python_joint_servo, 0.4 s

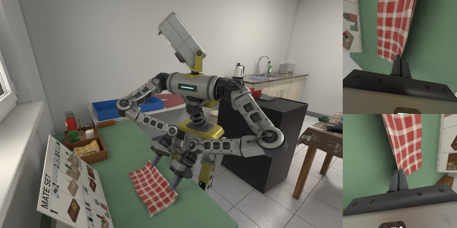R joints 71 11 -121 117 -148 97 49, 331 -55 33, 55 -19 -81, 77 -27 58, 2. L joints 59 48 -103 122 14 -61 -11, 392 122 33, 55 -20 -81, -77 27 -58, 2. Torso joints 423. Base. Camera 833 481 592, -73 -59 -35, -63 78 -1
right.servo_j([1.237, 0.185, -2.111, 2.038, -2.582, 1.700, 0.861])
right.gripper.move(0.002)
left.servo_j([1.022, 0.836, -1.803, 2.132, 0.251, -1.057, -0.200])
left.gripper.move(0.002)
torso.move(0.423)
base.move(0.000, 0.000, 0.000)

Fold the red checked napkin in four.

right.servo_j([1.198, 0.158, -2.142, 2.019, -2.619, 1.713, 0.896])
right.gripper.move(0.000)
left.servo_j([0.979, 0.850, -1.815, 2.131, 0.182, -1.041, -0.171])
left.gripper.move(0.005)
